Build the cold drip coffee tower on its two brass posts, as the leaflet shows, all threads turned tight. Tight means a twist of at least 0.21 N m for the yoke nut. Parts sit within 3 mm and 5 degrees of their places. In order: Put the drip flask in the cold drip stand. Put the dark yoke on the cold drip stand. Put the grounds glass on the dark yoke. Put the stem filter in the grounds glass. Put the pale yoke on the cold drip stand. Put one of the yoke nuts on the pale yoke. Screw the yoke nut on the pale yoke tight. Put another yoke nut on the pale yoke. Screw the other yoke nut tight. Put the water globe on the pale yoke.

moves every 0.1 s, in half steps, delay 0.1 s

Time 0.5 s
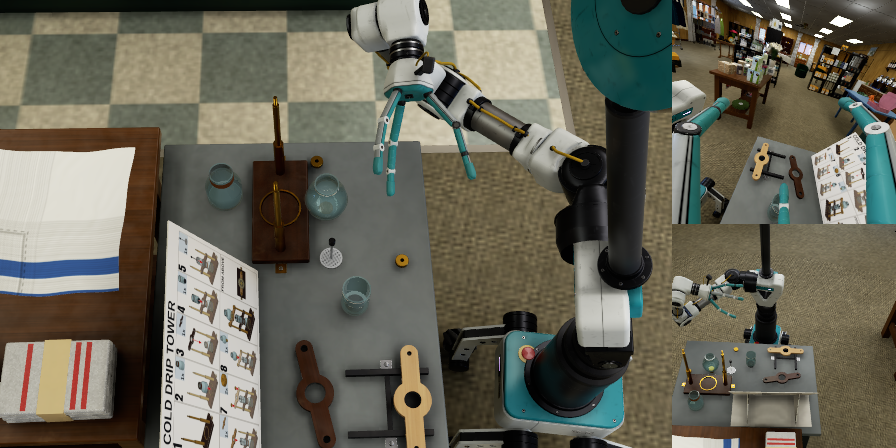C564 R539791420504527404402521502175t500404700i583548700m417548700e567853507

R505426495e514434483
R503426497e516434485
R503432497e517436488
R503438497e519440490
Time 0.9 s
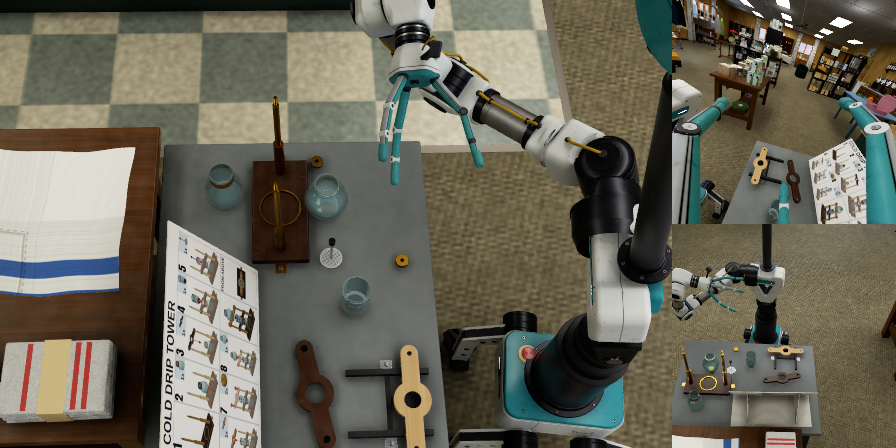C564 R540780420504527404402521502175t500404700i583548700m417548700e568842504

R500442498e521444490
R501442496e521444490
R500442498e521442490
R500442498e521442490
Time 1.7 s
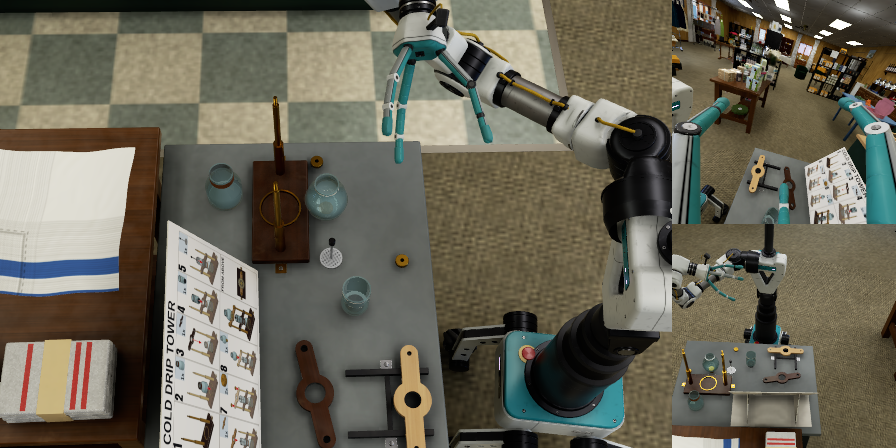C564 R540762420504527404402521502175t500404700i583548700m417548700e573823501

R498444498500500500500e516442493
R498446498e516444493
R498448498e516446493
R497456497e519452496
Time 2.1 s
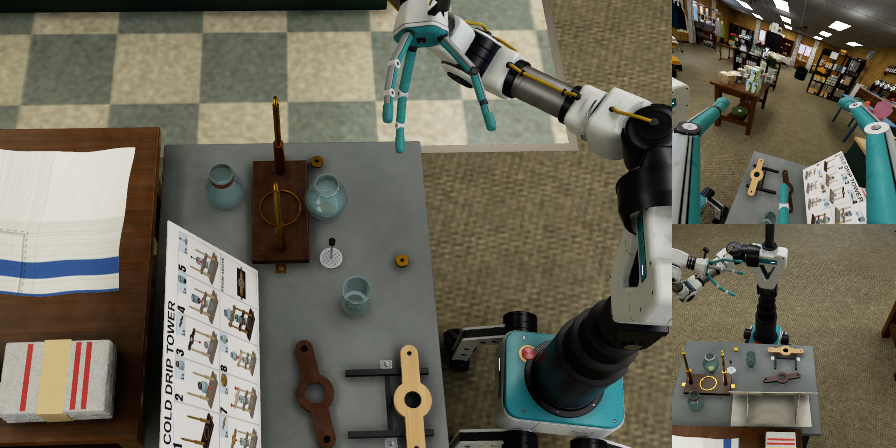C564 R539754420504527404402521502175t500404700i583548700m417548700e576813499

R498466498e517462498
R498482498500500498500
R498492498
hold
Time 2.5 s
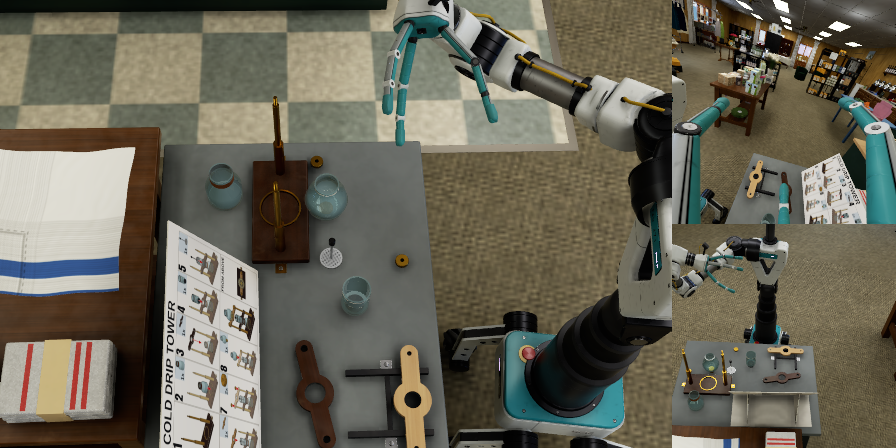C564 R539750420504527404402522502175t500404700i583548700m417548700e577809499

hold
hold
hold
hold
R488506499502502500500t500503500i498499500m502499500
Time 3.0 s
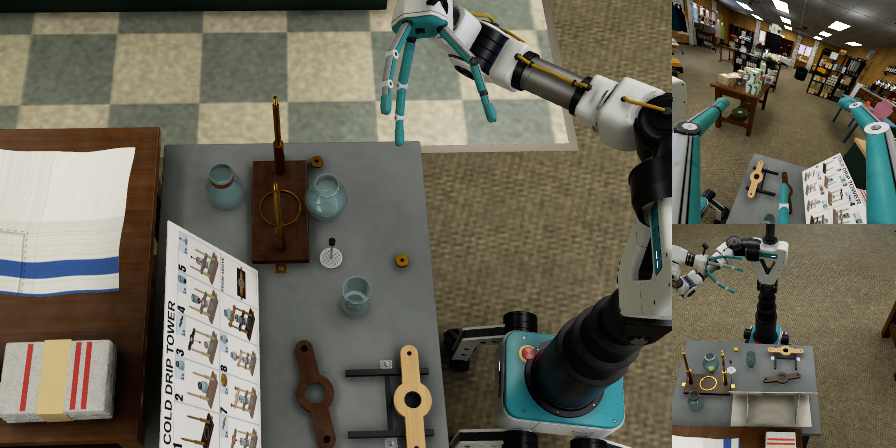C564 R538750420505527404402522502175t500404700i583548700m417548700e577808499

R469518499504502499500t500508500i493496500m507496500
R439540496511506496500t500512500i490494500m510494500
R414558492518508492500t500511500i490495500m510495500
R396574488525510489500t500511500i491495500m509495500
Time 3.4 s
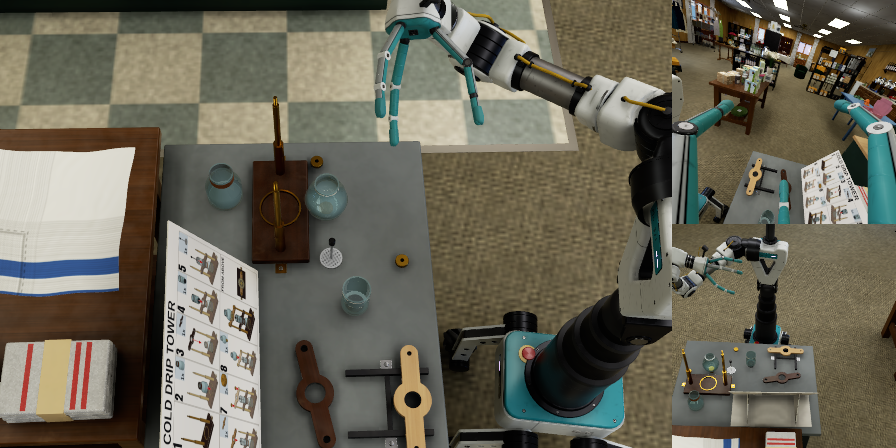C564 R533754420503530405403523504157t500415700i574542700m426542700e576808498

R386580486529512488500t500511500i491495500m509495500
R382582487531516489500t500511500i491494500m509494500
R381578493533518489500t500511500i491494500m509494500
R379570509536520488500t500511500i491494500m509494500
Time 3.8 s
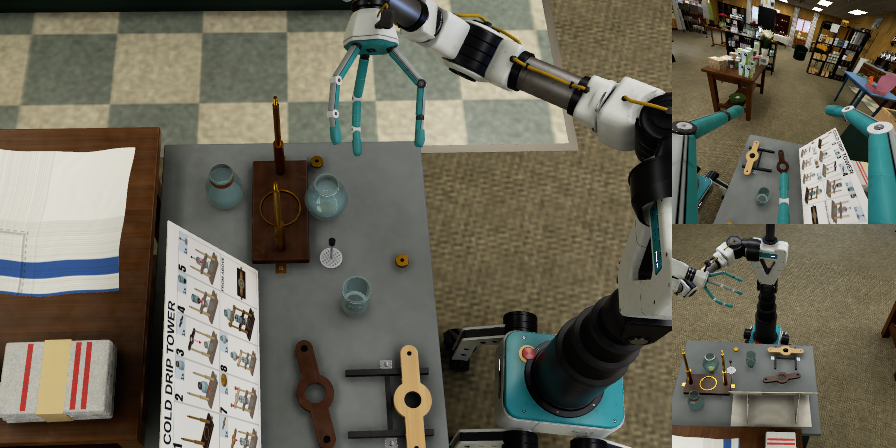C564 R514768419500543410405528513128t500430700i561535700m439535700e572802494

R379560528538522488500t500510500i490495500m510495500
R382550551540526489500t500504500i494497500m506497500
R388544569539528491500t500514499i482490499m518490499
R394550570539530491500t500501500i499500500m501500500
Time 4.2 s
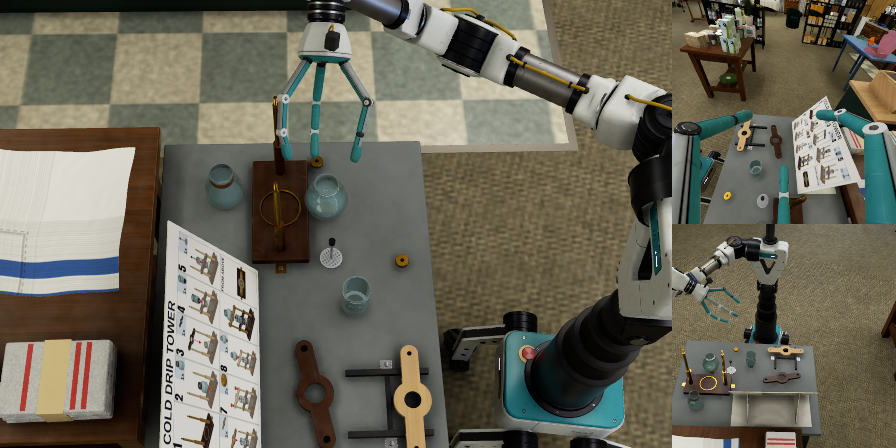C564 R494779424495560420409530529104t500442700i550529700m450529700e567790490

R399566563541532491500i503502500m497502500
R402586541541532493500
R406600524540534495500
R411610510540536497500
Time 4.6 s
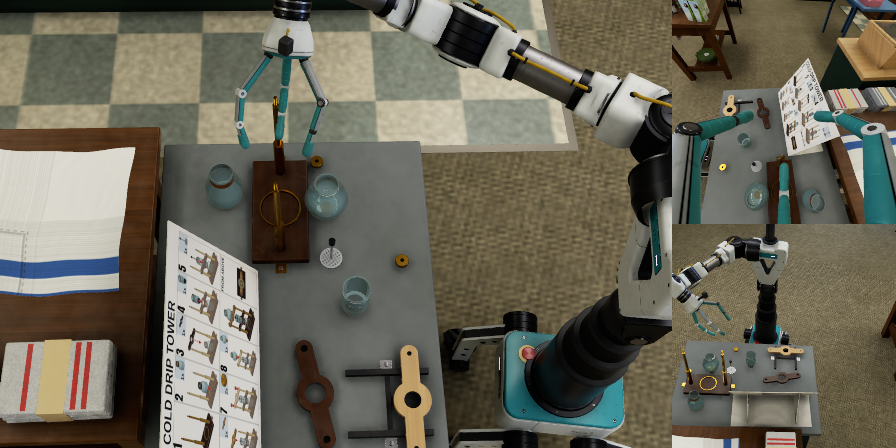C564 R478791435487576436417527549102t500442700i549529700m451529700e564781485

R417616503539536499500
R421620502537536500500
R424622507536536502500
R429624516534536504500
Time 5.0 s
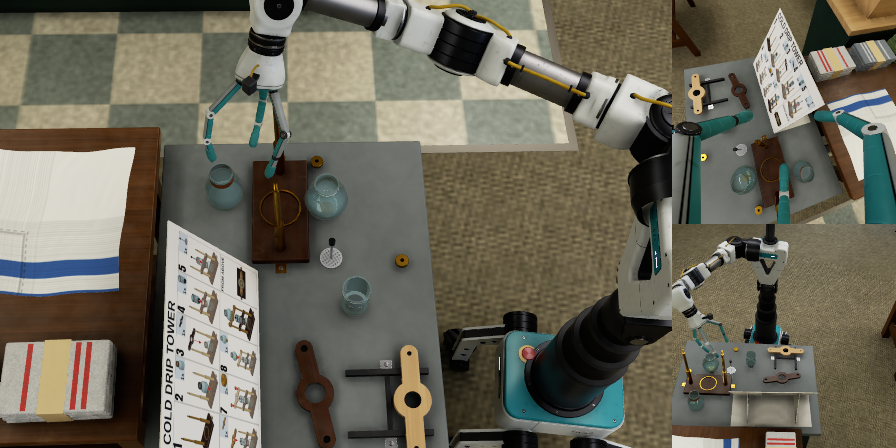C564 R463810437478587456429517568102t500442700i549529700m451529700e561782480

R435624526532536505500
R445624543531534507500
R454620559529534507500
R466616574527532508500
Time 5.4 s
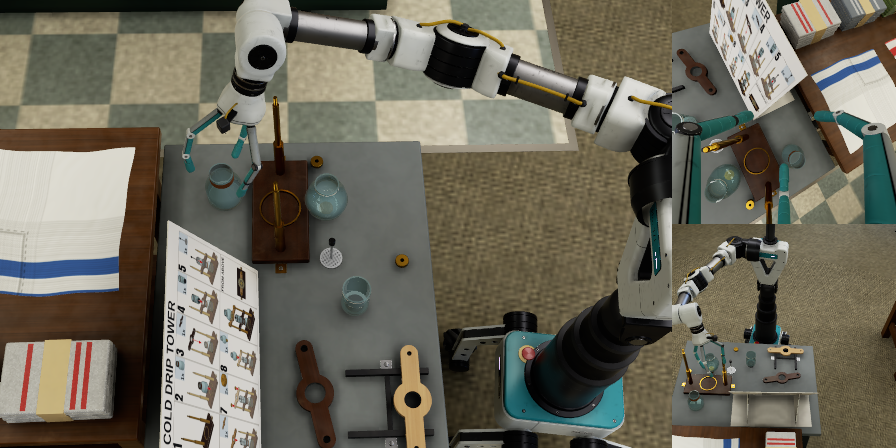C564 R452831444470592476443502582102t500442700i549529700m451529700e560787477

R476612585524532510500
R488614588524528510500
R495618585522526511500e520560529
R501620566519522508500e518564519
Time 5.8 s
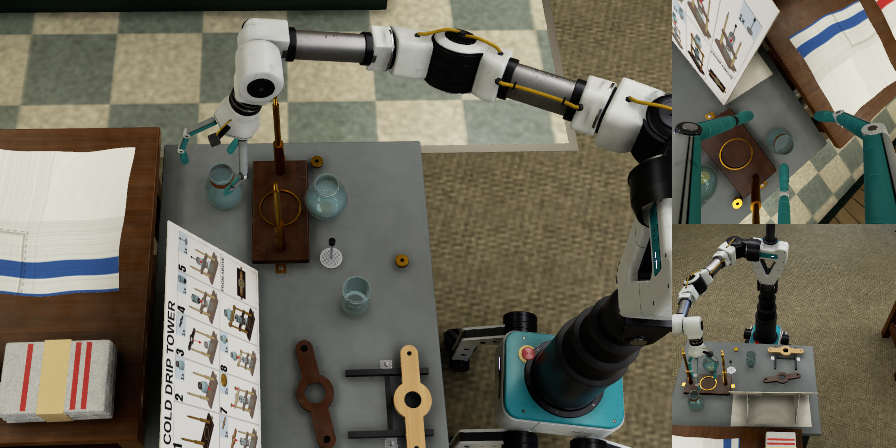C564 R448849458464593494457489590102t500442700i549529700m451529700e562794481

R503616550515518507500
R504594528509512506500
R503568515
R503538505
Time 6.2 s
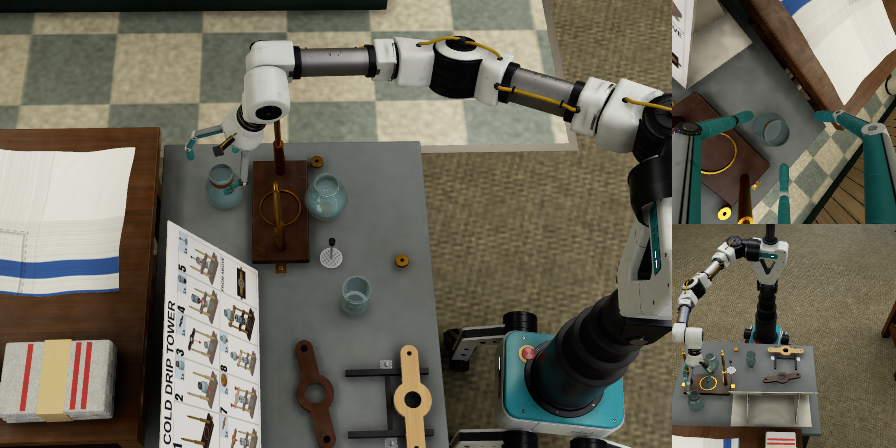C564 R447865466460592504466481592102t500442700i549529700m451529700e564801482

hold
R503506497502500500500
R505500497
hold
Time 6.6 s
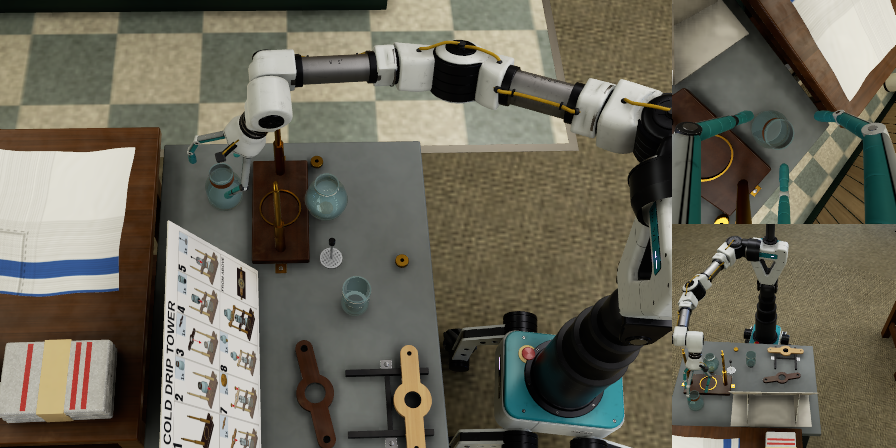C564 R447871467459591506467480592102t500442700i549529700m451529700e565803482

hold
R502500498500506500500
R502506500500510500500
R502520500500518500500
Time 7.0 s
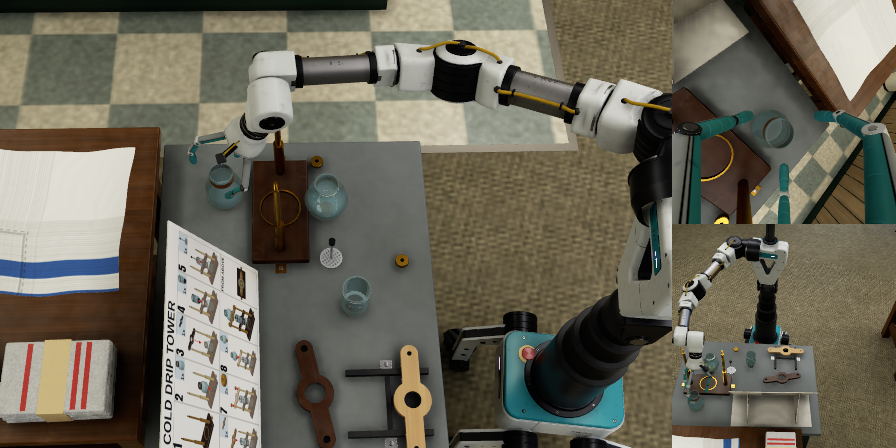C564 R447871467460591506468479593102t500442700i549529700m451529700e565804482

R504538501500522500500
R504560501
R504576499
R502580498500504500500
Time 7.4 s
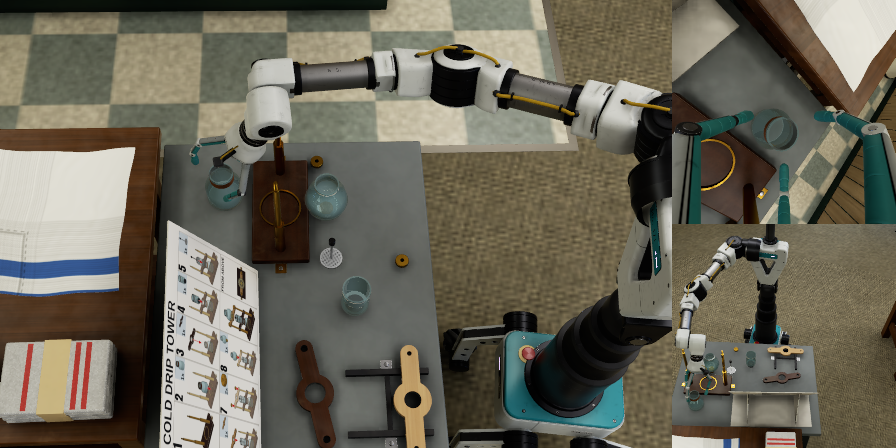C564 R448878468461591510477480595102t500442700i549529700m451529700e564806480

R504574499
R502558498
R507550497
R513554497
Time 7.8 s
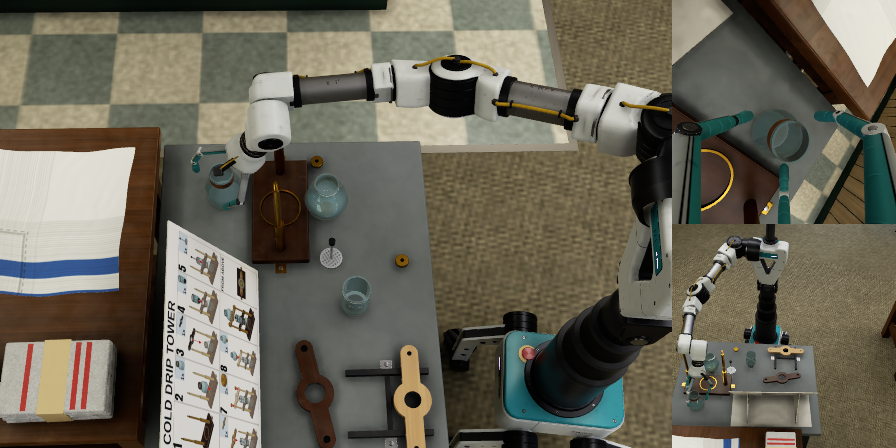C564 R446884468459590511479479596102t500442700i549529700m451529700e563808477

R498502500500500500500 B500500500
B500500500
R502504500500500498500
hold
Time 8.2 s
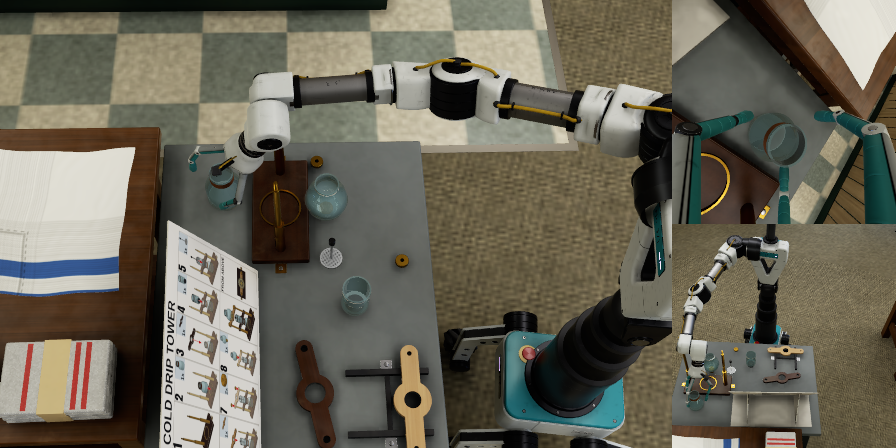C564 R445884468458590511479479596102t500442700i549529700m451529700e563808476

hold
R498502500500500500500
R498494500
R498488500
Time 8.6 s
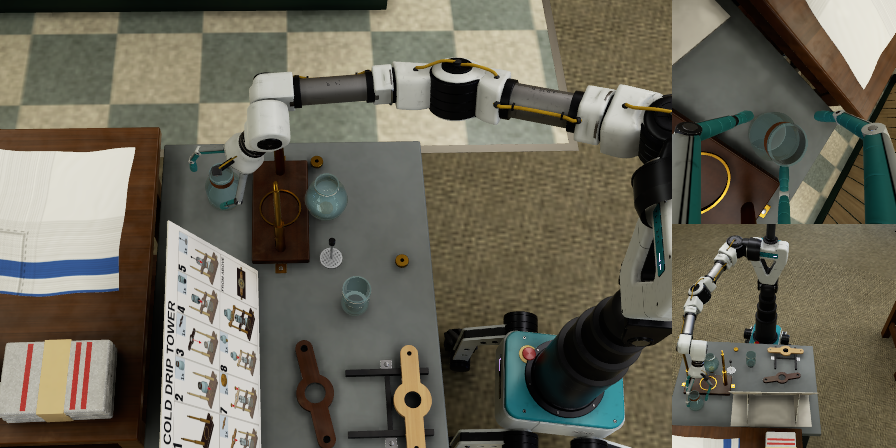C564 R445884468458590511479479596102t500442700i549529700m451529700e563808476

R502480500
R502478498
hold
hold
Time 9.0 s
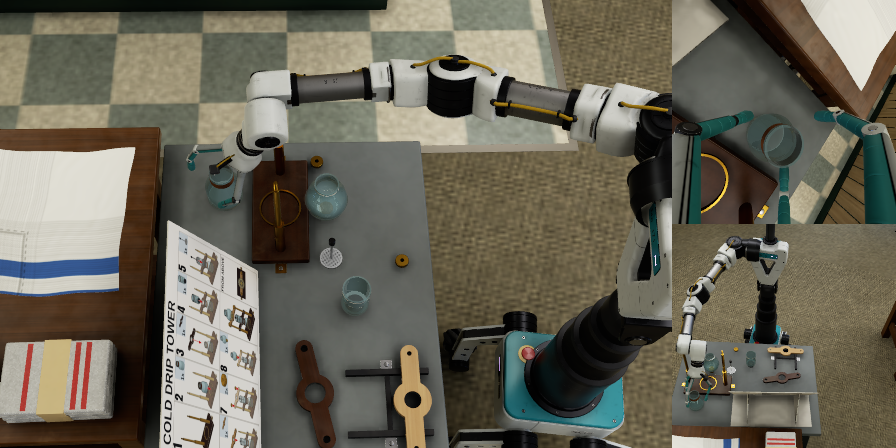C564 R444882469458590510479479596102t500442700i549529700m451529700e563807478

hold
R505494497
R507488497500502500500t500506500i495497500m505497500
R511480496500506498500t500511500i490494500m510494500
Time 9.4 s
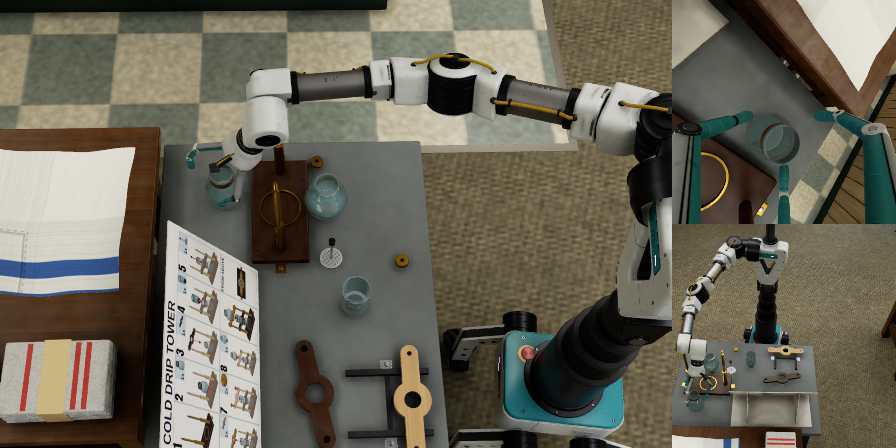C564 R444881468458590511479479596102t500442700i549529700m451529700e563807478

R511476496498514498500t500511500i490494500m510494500
R512474494499520496500t500502500i497498500m503498500
R510482494497528493500t500511498i487492498m513492498
R508490494498536491500t500505500i497498500m503498500
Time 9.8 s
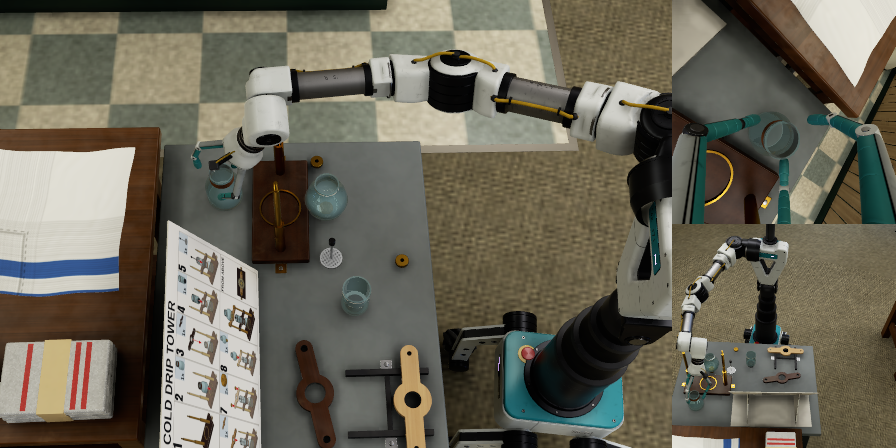C564 R446878468460591513486480597079t500453700i539523700m461523700e562805478

R506498493496538489500t500510499i489493499m511493499
R505502495498536489500t500498501i504502501m496502501
R503504495497528493500
R505508495499518496500
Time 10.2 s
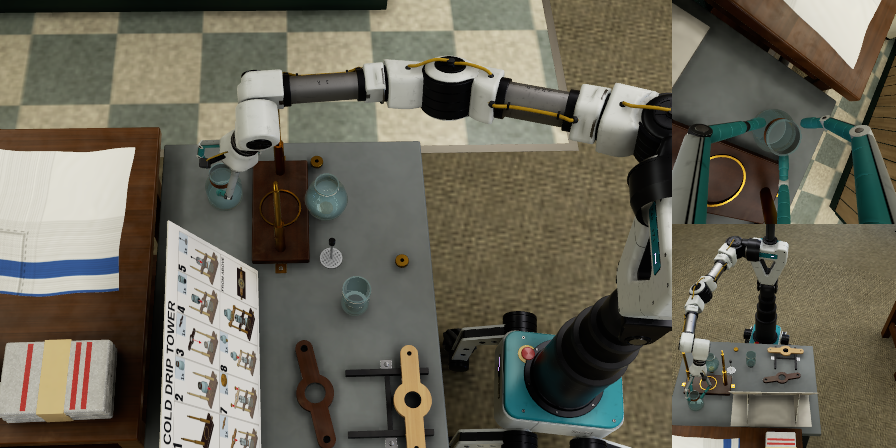C564 R447878468468593518504482598064t500460699i533519699m467519699e558801469

R505508497
hold
R502500498500502500500
Rt500503500i497499500m503499500
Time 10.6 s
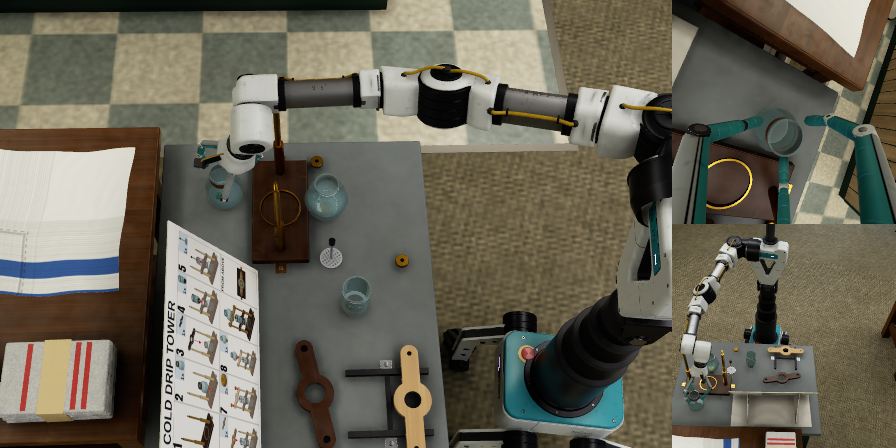C564 R447880468471594519509483598071t500458700i536521700m464521700e557801467

Rt500509500i492496500m508496500
Rt500512500i489494500m511494500
Rt500511500i490494500m510494500
Rt500507498i491495498m509495498
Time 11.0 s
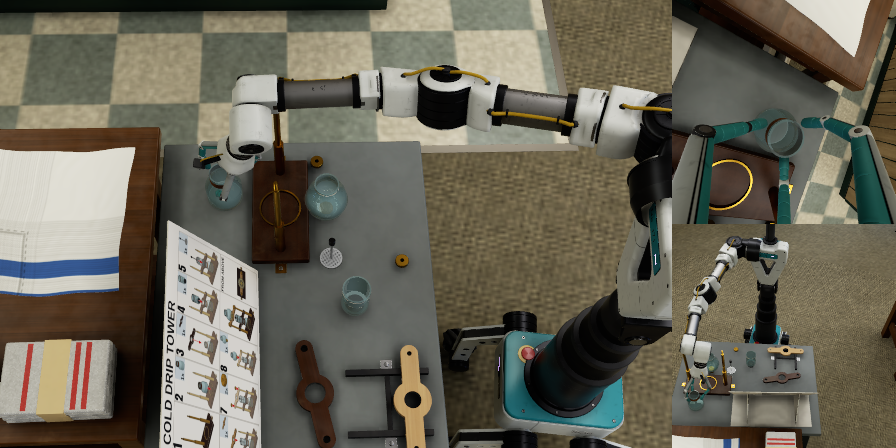C564 R447880468471594519509483598051t500469700i527516700m472516700e557801466

Rt500515495i482490494m519489493
R504496499t500523492i472484489m530482488
Rt500524493i472484489m530482489
Ri471483489m531481489
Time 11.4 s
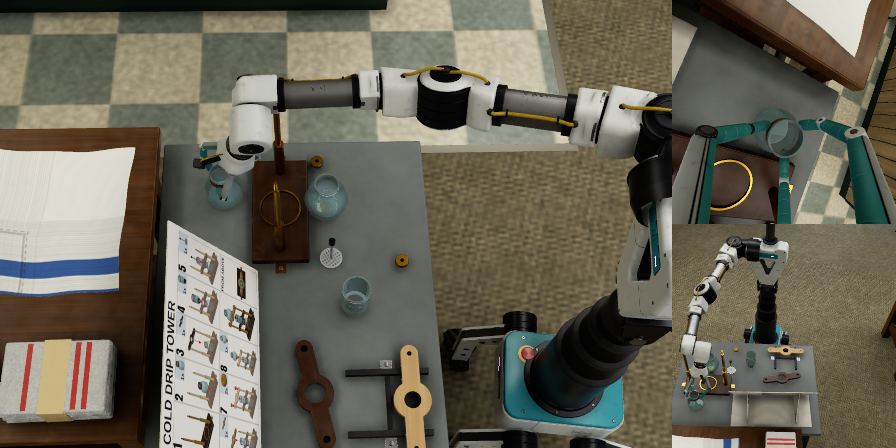C564 R447880468471594519509483598046t500471698i525515699m474516699e557801466

hold
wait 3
R505492495
R507492495
hold
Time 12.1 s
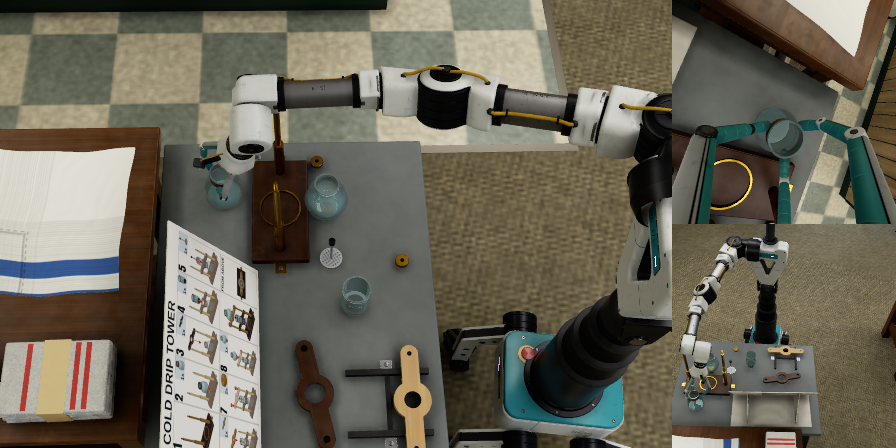C564 R447880468471594519510483598046t500471698i524515699m474516699e557801467

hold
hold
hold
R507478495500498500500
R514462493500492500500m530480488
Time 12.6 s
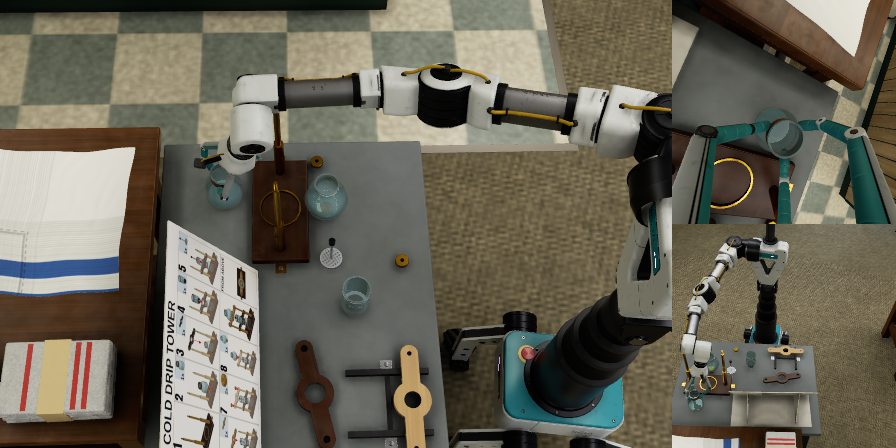C564 R447879468471594519509483598046t500471698i524515699m474516699e558801468

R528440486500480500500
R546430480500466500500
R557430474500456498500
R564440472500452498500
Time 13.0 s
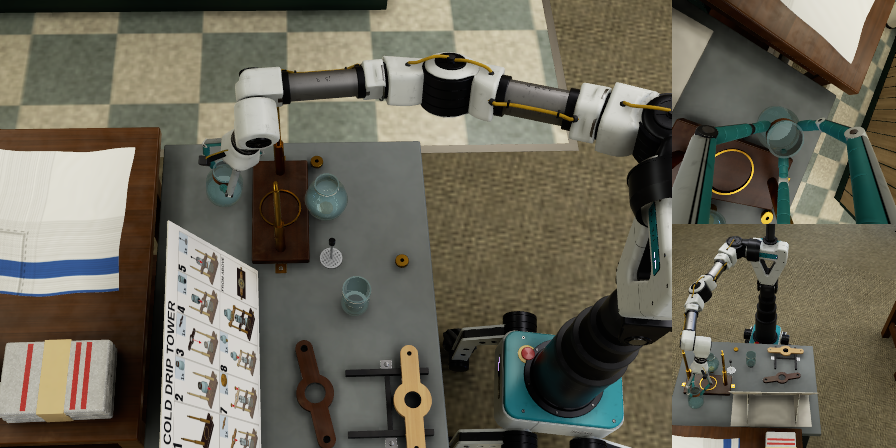C564 R451871466469594516498482598044t500472698i524514699m473514699e562800479

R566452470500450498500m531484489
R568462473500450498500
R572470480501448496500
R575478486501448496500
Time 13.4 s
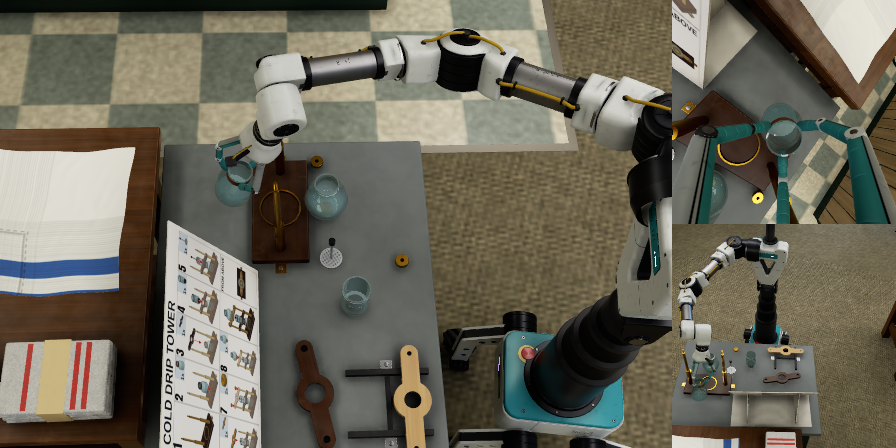C564 R461864461466594508472482594044t500472698i524515699m474513699e569801491

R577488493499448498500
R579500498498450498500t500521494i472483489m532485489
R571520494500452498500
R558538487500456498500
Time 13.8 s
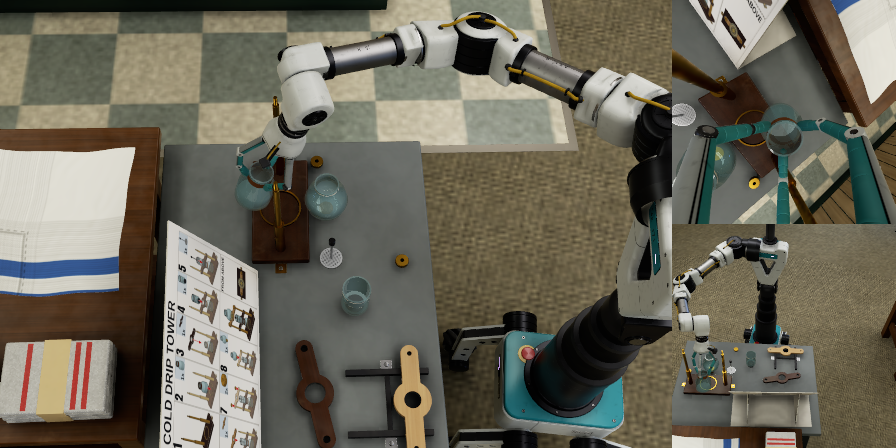C564 R473863460466594499447482583044t500472698i524514699m474514699e578803502

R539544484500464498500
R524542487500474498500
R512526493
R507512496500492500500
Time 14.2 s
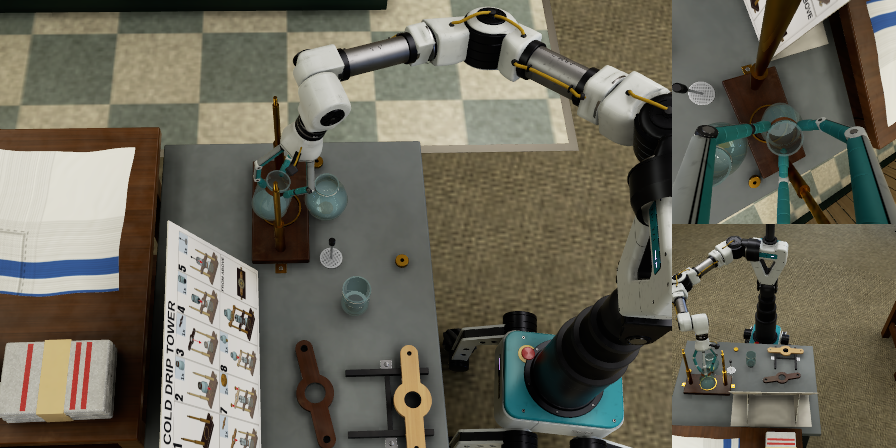C564 R478869458468594493433482572044t500472698i525514699m474514699e581806504

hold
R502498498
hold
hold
